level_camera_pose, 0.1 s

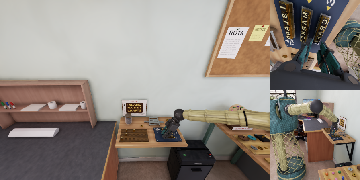R 261 676 555, -37 93 -1, 1 -1 -100, 27. Base. Camera 730, 0 41 91, 100 0 0
R565669389463593499501499400027 B500500500

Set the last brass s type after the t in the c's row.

R560664391466594499489495401027
